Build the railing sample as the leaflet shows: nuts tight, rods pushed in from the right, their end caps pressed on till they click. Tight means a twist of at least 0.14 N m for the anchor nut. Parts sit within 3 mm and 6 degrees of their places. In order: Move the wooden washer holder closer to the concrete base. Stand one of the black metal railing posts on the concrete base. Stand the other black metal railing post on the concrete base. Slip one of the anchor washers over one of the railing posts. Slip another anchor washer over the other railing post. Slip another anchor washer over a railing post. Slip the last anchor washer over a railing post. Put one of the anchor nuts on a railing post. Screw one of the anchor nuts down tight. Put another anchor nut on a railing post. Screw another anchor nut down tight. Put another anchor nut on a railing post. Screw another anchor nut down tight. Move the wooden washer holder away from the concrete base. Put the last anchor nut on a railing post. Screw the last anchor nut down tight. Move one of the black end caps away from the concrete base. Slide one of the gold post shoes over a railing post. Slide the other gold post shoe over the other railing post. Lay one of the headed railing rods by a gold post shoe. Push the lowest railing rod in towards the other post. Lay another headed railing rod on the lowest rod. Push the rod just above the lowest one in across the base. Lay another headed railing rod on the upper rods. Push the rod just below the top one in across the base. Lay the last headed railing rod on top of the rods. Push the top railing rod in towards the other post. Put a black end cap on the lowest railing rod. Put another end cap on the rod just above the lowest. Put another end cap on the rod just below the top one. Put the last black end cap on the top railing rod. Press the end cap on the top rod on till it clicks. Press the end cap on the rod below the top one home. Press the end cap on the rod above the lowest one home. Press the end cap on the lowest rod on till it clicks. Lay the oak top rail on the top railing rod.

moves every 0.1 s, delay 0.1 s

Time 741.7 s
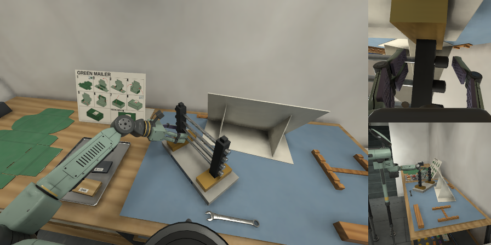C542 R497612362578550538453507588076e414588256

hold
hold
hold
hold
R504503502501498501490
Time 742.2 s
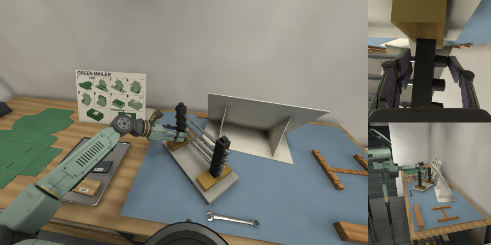C542 R496612362579549537454508588061e414589256

hold
R503503502
hold
R505503502500499501500
hold
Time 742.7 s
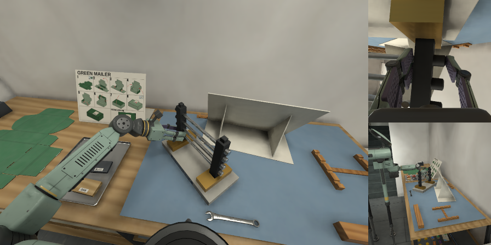C542 R496612362579549537453507588054e414589255

hold
R504502500500499500503
R502501499
R500500498
R498498497500500501519
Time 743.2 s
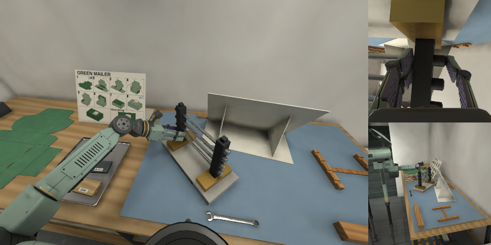C542 R495612362578549538453507588057e414589255

R497497497
R496497498
hold
hold
hold
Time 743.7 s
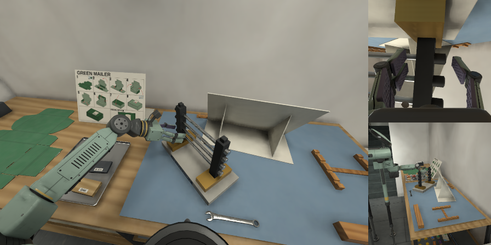C542 R494611361578550538453507588076e414588253

R494497497498499499460
R488494494497497497460
R486496492494494494460
R486499492490492491460
R486500492488490489462
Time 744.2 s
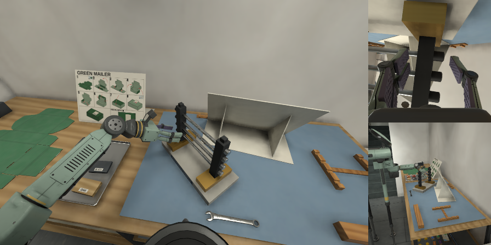C542 R490609358578548539449514585065e413588249

R487500492488490489500
R487500492488491489500
R486500492488491489500
R486501492488491489500
R486501493488491489500
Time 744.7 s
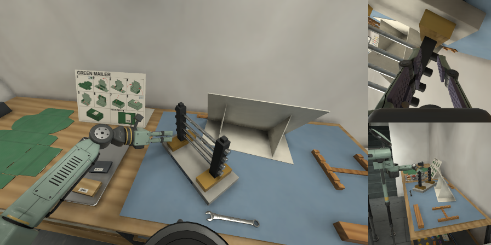C542 R482609354580541544441543568027e414589239

R486500494488491489500
R487501496488492488500
R492503502488492488500
R499504509487492488500
R505503512487493488500
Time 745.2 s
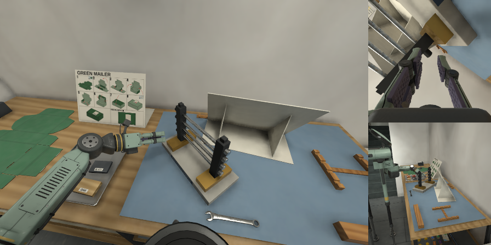C542 R476610352581534549444569545027e414590232

R509503512488493488500
R511502512488493487500
R511502512488493487500
R511502511488493488500
R512502511488493487500
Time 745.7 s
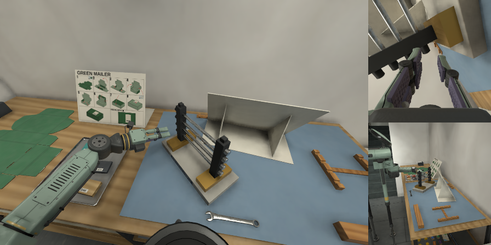C542 R480611359581526552459589519027e414590238

R512502511488494486500
R511502510488495487500
R509502509489495489500
R507501507492496492500
R504500504496498495500
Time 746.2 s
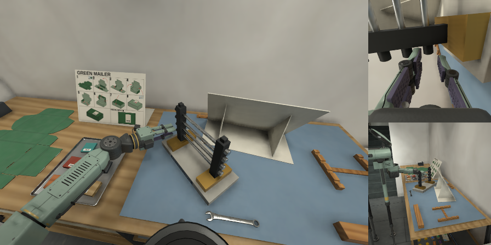C542 R486612364581519556481598494027e414591243

R502500501499499498500
hold
R500500500
hold
hold
R504501503
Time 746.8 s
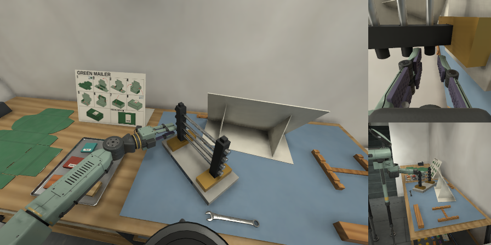C542 R487612365580517557486598490027e414591244

R508502506
R509502507
R507501505
R505501503
hold
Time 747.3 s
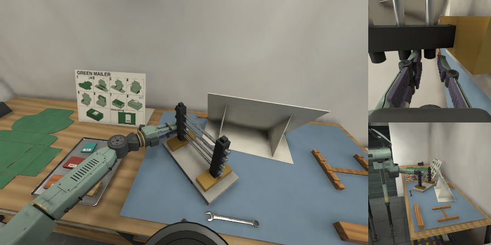C542 R491613368580517557486598490027e414592247

R500500500
R499500500500500500487
hold
R500500500
hold
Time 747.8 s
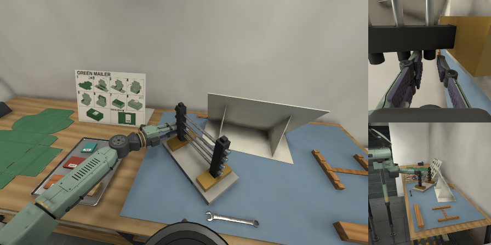C542 R491613368580517557486598490025e414592248

hold
R500500500500500500491
hold
hold
hold
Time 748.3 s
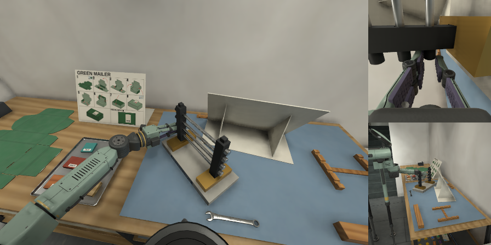C542 R491613368580517557486598490019e414592248

hold
R499500501
R498500503
hold
hold
R499500500500499500510
